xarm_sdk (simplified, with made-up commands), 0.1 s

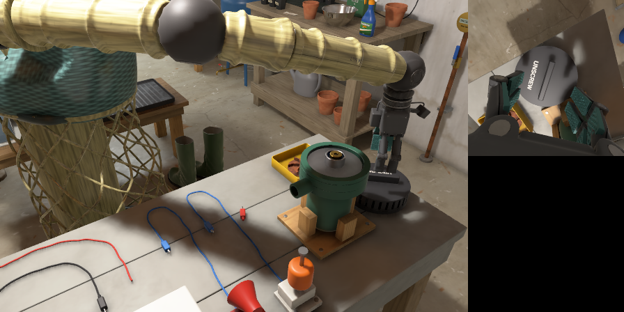R 917 113 123, 1 0 -100, 27 -96 0, 86. Camera 954 -755 688, -39 72 -57, 89 46 -3
arm.set_servo_cartesian([916.8, 113.2, 122.5, -180.0, -0.3, 15.7])
arm.set_gripper_position(651)

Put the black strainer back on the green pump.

arm.set_servo_cartesian([917.0, 113.2, 118.6, -180.0, -0.4, 15.5])
